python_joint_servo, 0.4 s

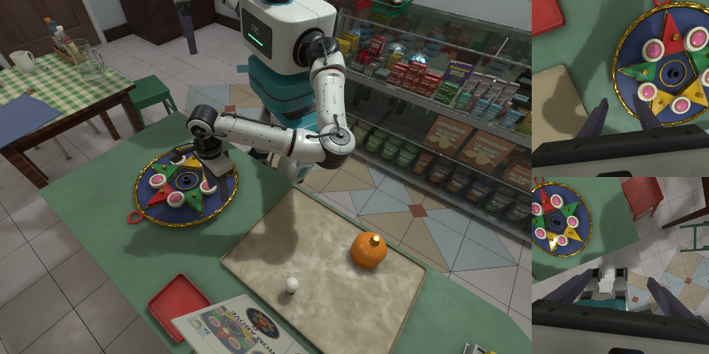R joints 121 39 -82 113 -56 104 -90, 332 -138 321, 0 0 -100, -17 -99 0, 128. L joints 67 60 -62 102 81 -100 49, 456 331 91, 0 0 -100, 19 -98 1, 57. Torso joints 355. Base. Camera 569 815 731, -32 -55 -77, -87 49 1
right.servo_j([2.118, 0.676, -1.434, 1.965, -0.975, 1.820, -1.579])
right.gripper.move(0.128)
left.servo_j([1.168, 1.044, -1.077, 1.776, 1.406, -1.743, 0.858])
left.gripper.move(0.057)
torso.move(0.355)
base.move(0.000, 0.000, 0.000)

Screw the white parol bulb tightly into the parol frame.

left.servo_j([1.130, 1.239, -1.041, 1.697, 1.447, -1.697, 0.685])
